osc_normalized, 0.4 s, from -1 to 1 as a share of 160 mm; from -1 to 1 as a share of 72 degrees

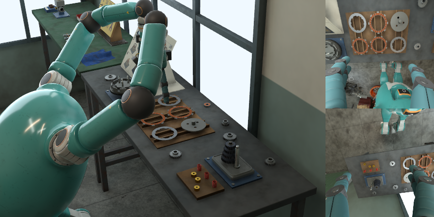R 398 -187 360, 0 0 -100, 0 100 0, 126, tips 0 -75 146, 12 74 147, -12 74 147. L 472 185 290, 0 0 -100, 0 -100 0, 126, tips 0 75 145, 12 -74 147, -12 -74 147. Base. Camera -29 -1532 1070, 27 83 -49, 94 -33 -4

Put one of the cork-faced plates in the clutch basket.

[0.000, 0.000, 0.000, 0.000, 0.000, 0.000, -1.00, 0.000, 0.000, 0.000, 0.000, 0.000, 0.000, 0.000, 0.000, 0.000, 0.000, 0.000, 0.000, 0.000, 0.000, 0.000, -1.00, 0.000, 0.000, 0.000, 0.000, 0.000, 0.000, 0.000, 0.000, 0.000, 0.270, -0.384, -0.001]
